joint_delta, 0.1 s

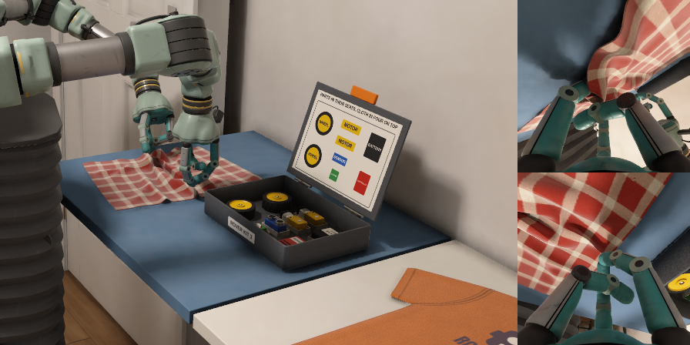R joints 99 -1 -116 80 -98 79 -54, 501 58 817, 0 -1 -100, 29 -96 1, 10, tips 0 28 100, 5 -1 143, -6 3 144. L joints 86 64 -111 97 -62 52 -13, 473 258 799, 8 -67 -73, 99 -4 14, 59, tips 0 -28 103, 7 -3 148, -66 -38 147. Torso joints 293. Base. Camera 94 -1545 1494, 30 88 -37, 95 -30 6

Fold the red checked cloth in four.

R500500500501500500501490t500501501i496502499m506497497 L509511494537485481535501t500500500i499499500m500500500 B500500500
